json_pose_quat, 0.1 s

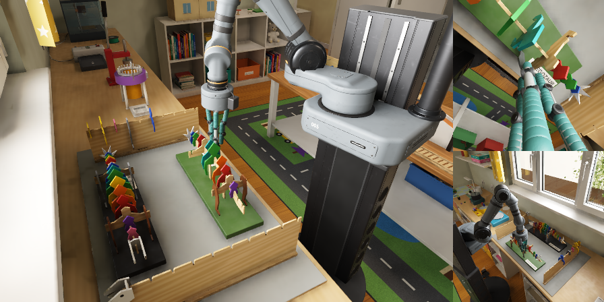R 282 -316 147, 3 -2 -100, 97 -24 4, 20. Base. Camera 832 391 710, -53 -63 -56, -76 65 0
{"arm": {"position": [0.282, -0.316, 0.147], "rotation": [0.018, 0.787, 0.617, 0.008], "gripper": 0.020}, "base": [0.000, 0.000, 0.000]}

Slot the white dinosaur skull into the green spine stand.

{"arm": {"position": [0.282, -0.316, 0.157], "rotation": [0.017, 0.787, 0.617, 0.007]}}
